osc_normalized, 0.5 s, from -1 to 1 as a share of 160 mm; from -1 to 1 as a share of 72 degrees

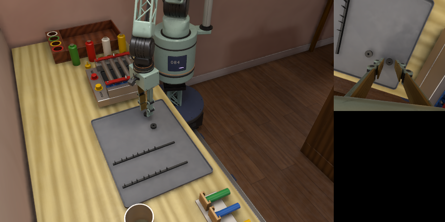R 684 -231 50, 0 0 -100, -85 -52 0, 43. Base. Camera 1701 -249 980, -73 8 -68, 11 99 0

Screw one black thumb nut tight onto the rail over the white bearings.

[0.001, -0.001, -0.092, 0.000, 0.000, 0.000, 0.51, 0.000, 0.000, 0.000]
